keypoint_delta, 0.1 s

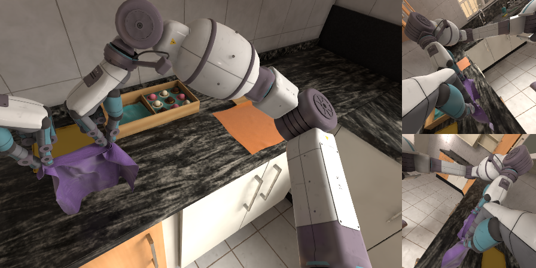R -189 373 358, 0 100 0, -84 0 -54, 0, tips 22 48 154, 25 67 156, 9 56 79. L -295 373 292, -1 100 1, -85 0 -53, 0, tips 22 -47 154, 26 -65 155, 8 -55 78. Base. Camera 662, 5 70 72, 100 -7 0

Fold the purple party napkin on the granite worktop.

R501494500500500500500500500t502521493i504479492m500500500 L501494500500500500500500499t501480493i503522492m500500500 B500500500
